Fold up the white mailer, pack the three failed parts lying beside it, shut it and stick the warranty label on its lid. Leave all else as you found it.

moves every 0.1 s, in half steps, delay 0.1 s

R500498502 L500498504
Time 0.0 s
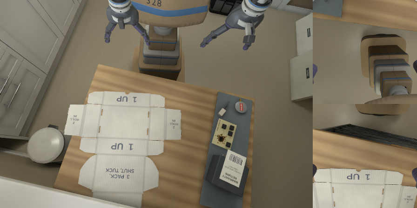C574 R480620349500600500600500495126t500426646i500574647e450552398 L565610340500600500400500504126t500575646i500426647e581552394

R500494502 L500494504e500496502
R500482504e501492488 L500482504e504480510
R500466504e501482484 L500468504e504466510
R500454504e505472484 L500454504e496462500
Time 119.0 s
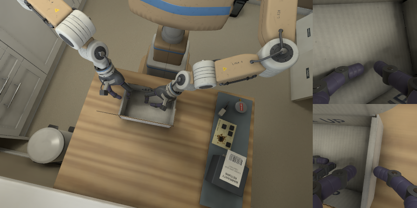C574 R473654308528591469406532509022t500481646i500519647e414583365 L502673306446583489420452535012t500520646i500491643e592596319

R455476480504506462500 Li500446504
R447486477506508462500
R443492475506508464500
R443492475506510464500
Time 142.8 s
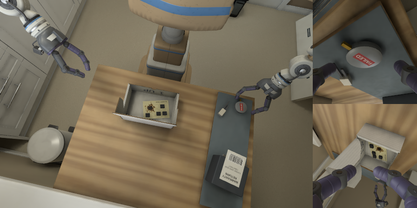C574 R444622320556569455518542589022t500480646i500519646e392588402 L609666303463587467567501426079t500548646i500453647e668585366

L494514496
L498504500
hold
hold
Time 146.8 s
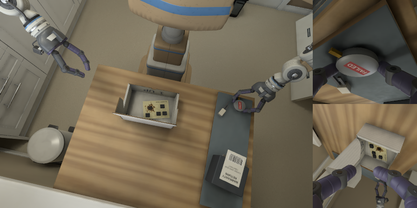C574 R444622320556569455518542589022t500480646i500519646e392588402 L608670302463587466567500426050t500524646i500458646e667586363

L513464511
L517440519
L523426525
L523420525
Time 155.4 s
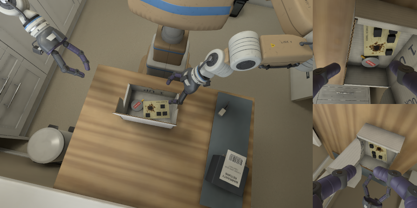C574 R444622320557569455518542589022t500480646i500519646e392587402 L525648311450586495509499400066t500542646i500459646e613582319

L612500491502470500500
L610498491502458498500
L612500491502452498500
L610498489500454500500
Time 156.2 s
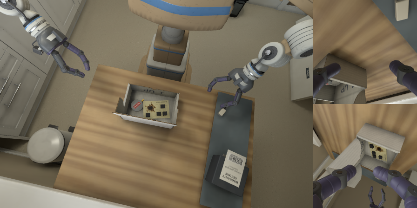C574 R444622320557569455518542589022t500480646i500519646e392587402 L573648305459586471557500418066t500542646i500459646e653583340

L598498489500482500500
L562498493500490500500
L520498499
hold
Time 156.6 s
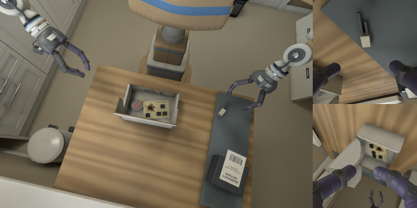C574 R444622320556569455518543589022t500480646i500519646e392587402 L592648303463586466567500426066t500542646i500459646e663583355

hold
hold
hold
hold
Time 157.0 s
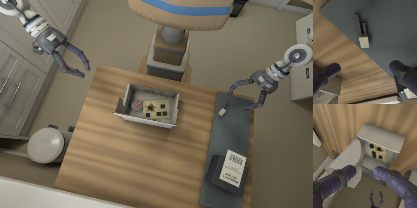C574 R444622320556569455518542589022t500480646i500519646e392587402 L592648303463587466567500426066t500542646i500459646e664583355

L498496502
hold
hold
hold
L492526490500512500500t500488500i500512500
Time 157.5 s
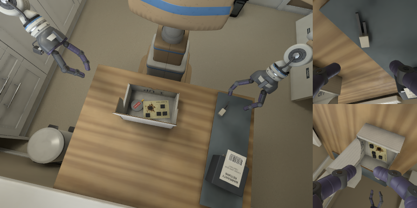C574 R444622320556569455518542589022t500480646i500519646e392587402 L592648303463587466567500426066t500542646i500459646e663583355

L485556479500522500500
L481570475500520500500t500499500i500502500e478518467
L479568479500514500500t500493498i500511498
L481558485t500497500i500503500
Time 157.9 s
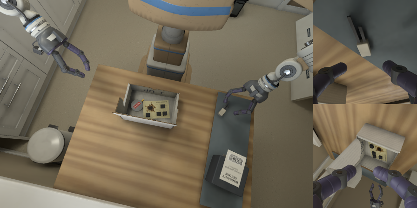C574 R444622320556569455518542589022t500480646i500519646e392587402 L589660298459587472557500418051t500534646i500467646e661586350

L484548491t500491499i500510499
L488534495t500501501i500499501
L490522496t500501501
L496508498
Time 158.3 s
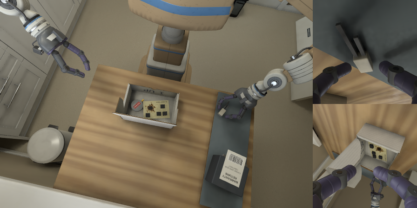C574 R444622320556569455518543589022t500480646i500519646e392587402 L585670296459587473556500417038t500528646i500473646e657590346

Lt500501500
L500500502
hold
Lt500495500i500505500
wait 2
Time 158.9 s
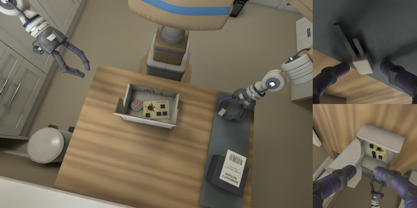C574 R444622320556569455518542589022t500480646i500519646e392587402 L585670296459587472556500417039t500528646i500472647e656591345

Lt500494500i500505500
Li500505500
Lt500494499i500505500
Lt500493499i500505500
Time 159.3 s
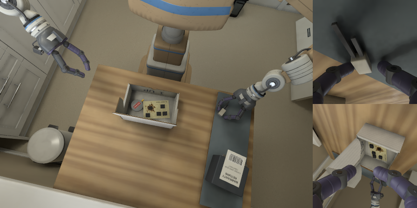C574 R444622320556569455518542589022t500480646i500519646e392587402 L585670295459587472556499417030t500525647i500478646e656591345

Lt500493499i500505500
Li500505500
Lt500495500i500505500
Lt500495500i500505500
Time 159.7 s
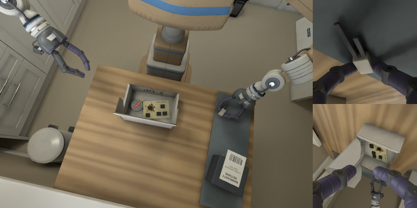C574 R444622320556569455518543589022t500480646i500519646e392587402 L585670296459587472556500417020t500519646i500482647e656591345

Lt500498499i500503499
Lt500494497i500511496
Lt500489495i500518492
Lt500488495i500520491
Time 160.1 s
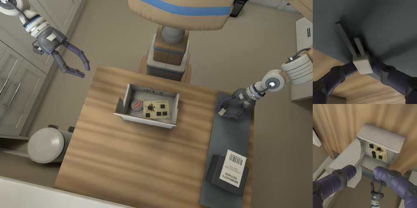C574 R444622320556569455518542589022t500480646i500519646e392587402 L585670296458587472556500417017t500517646i500483647e656591345

Li500519492
hold
hold
L508482506t500488496
L515464511
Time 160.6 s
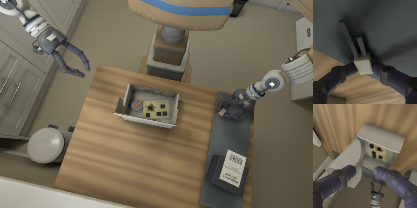C574 R444622320556569455518543589022t500480646i500519646e392587402 L585670296459587472556500417015t500516645i500485646e656591345

L521440515t500492497i500512495
L525426519t500495498i500507498
L525416521i500508497
L515422523500502500500t500493497i500510496
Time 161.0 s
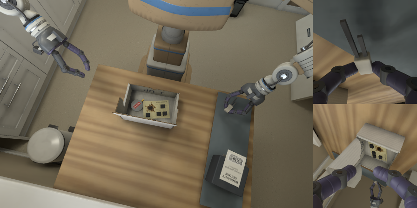C574 R444622320556569455518542589022t500480646i500519646e392587402 L589659298459587472556500417016t500517646i500485646e660586350

L471448521500506500500t500491497i500513496
L425474520502510500500t500490496i500514494
L401490519502512500500t500489496i500516494
L397494519500512500500t500493497i500510496e438494427
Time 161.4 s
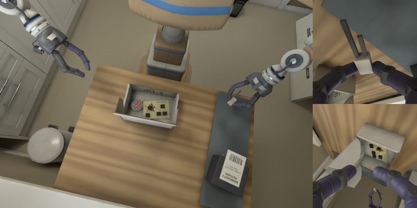C574 R444622320556569455518543589022t500480646i500519646e392587402 L583648303458587474553500415015t500517646i500485646e659583348

L397496521500510500500t500495498i500507498e424492426
L395496521500510500500e418492428
L397498519500510502500
L397498519500512502500
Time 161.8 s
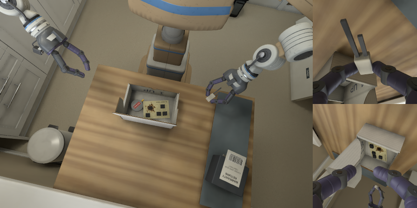C574 R444622320556569455518543589022t500480646i500519646e392587402 L561648306456587477546500411016t500517646i500484646e644582332

L397496519500512500500
L405496519498510500500
L441496513
L482498507500502502500
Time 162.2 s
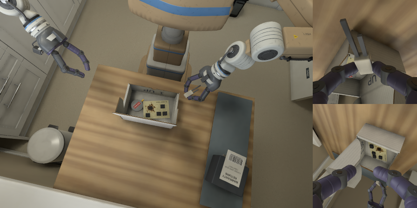C574 R444622320556569455518542589022t500480646i500519646e392588402 L538648310455587481538500408016t500517646i500484646e623581321

hold
hold
hold
hold
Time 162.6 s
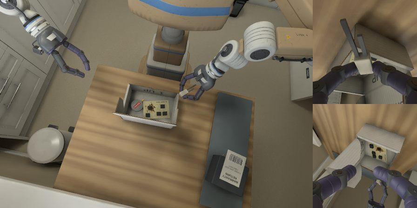C574 R444622320556569455518543589022t500480646i500519646e392588402 L536648310454587481538500407016t500517646i500484646e621582321

hold
L504498500
hold
hold
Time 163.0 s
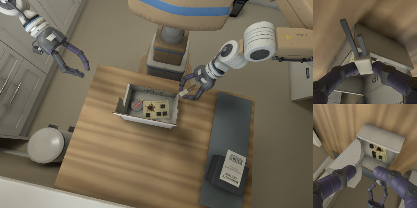C574 R444622320557569455518542589022t500480646i500519646e392588402 L536648310454587481538500407016t500517646i500484646e621582321

hold
L464496504
L426496504
L412498504
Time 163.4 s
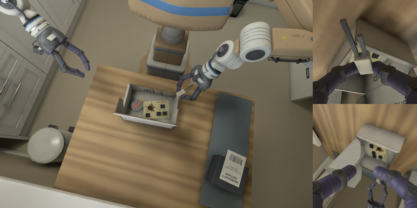C574 R444622320556569455518543589022t500480646i500519646e392588402 L530648310454587482538500407016t500517646i500484646e618582320

L416498500t500494498i500509497
L427502482t500493497i500511496
L442510463t500491497i500513495
L464526454t500490496i500515494e460514502
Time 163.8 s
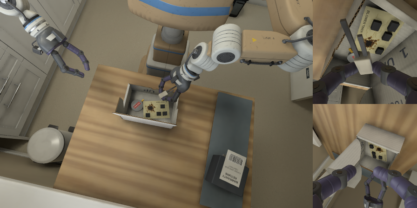C574 R444622320556569455518542589022t500480646i500519646e392588402 L513649307454587482538500407016t500517645i500485646e600582317

L482538455t500489496i500516493e478518501
L497554472t500488495i500518492
L504562494
L504554500
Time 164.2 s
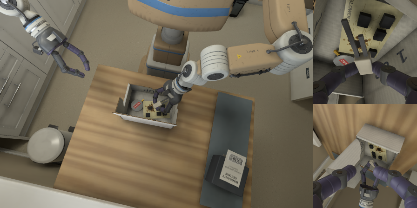C574 R444622320556569455518542589022t500480646i500519646e392588402 L509659300454587482537500407015t500517645i500485646e594586318

L504542502t500490496i500515494
L504530504t500494498i500509497
L502520502t500495499i500507498
L502510502
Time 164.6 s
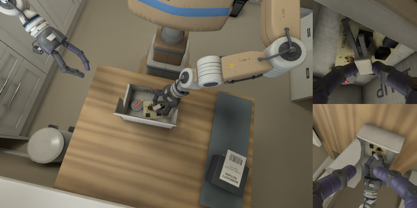C574 R444622320556569455518543589022t500480646i500519646e392588402 L509668300454587482538500407016t500517645i500485646e594593318

L502500502
Lt500493498i500510497
Lt500492497i500512496
Rt500495500i500505500 Lt500494498i500510497
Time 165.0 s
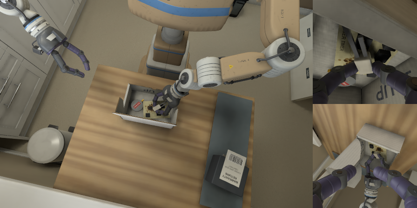C574 R444622320557569455518542589022t500480646i500519646e392588402 L509669300454587481538500407016t500517646i500484646e594594318

Lt500498499i500503499
Lt500502500i500499500
Lt500504500i500497500
Lt500506500i500495499
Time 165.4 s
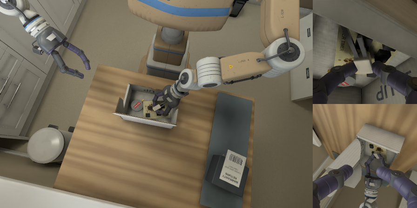C574 R444622320557569455518542589031t500475646i500524646e392588402 L509669300454587481538500407018t500517645i500483647e594594318

Lt500508501i500493500
Lt500509501
Lt500508501i500497500
hold
